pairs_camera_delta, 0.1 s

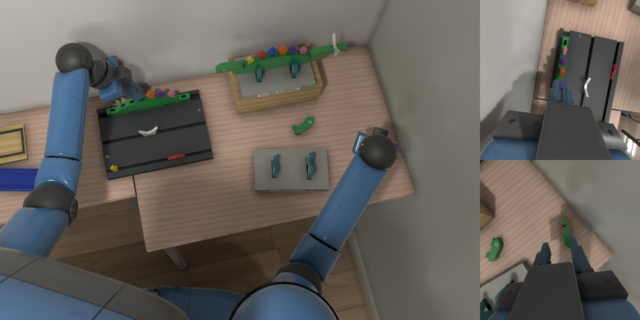R 329 -37 1339, 21 -10 97, 94 30 -17, 40. L -259 -166 1356, 42 20 88, 21 93 -31, 6. Base. Camera 1336, 1 -32 -95

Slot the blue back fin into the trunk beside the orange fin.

R: position x=+18 y=+0 z=+17 rotation rx=-2.5 ry=+0.6 rz=+1.8 | L: position x=+0 y=+0 z=+0 rotation rx=-0.1 ry=+0.0 rz=+0.0 grip=-6 | base forward=+0 left=+0 turn_left=+0.0
